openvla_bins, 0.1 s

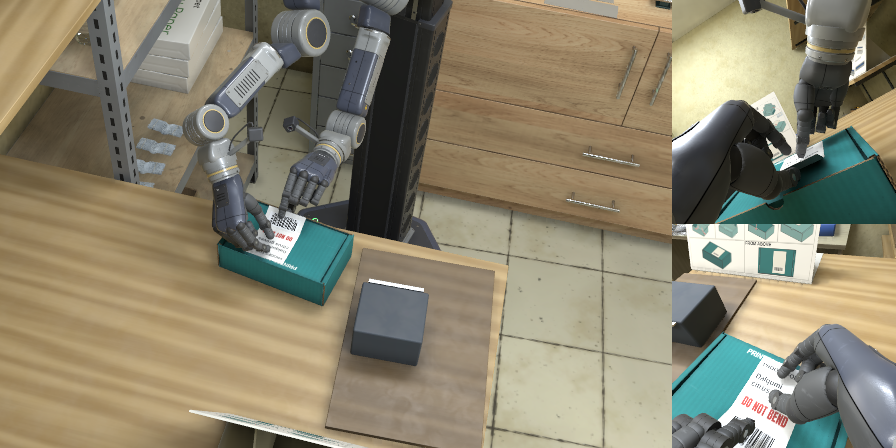R -128 30 1643, 58 60 55, -21 76 -61, 6, tips 15 32 124, 15 63 125, 6 44 74, -10 40 66, -21 39 59. L -97 -21 1679, -42 91 -3, 13 10 99, 7, tips 15 -30 125, 16 -61 125, 7 -43 74, -10 -41 65, -21 -40 59. Base. Camera 2174, 6 -67 -74

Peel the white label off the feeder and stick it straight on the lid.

128 129 130 129 127 128 30 128 128 128 128 128 128 128 128 128 128 128 128 128 128 128 128 128 128 128 128 129 14 128 128 128 128 128 128 128 128 128 128 128 128 128 128 128 128 128 128
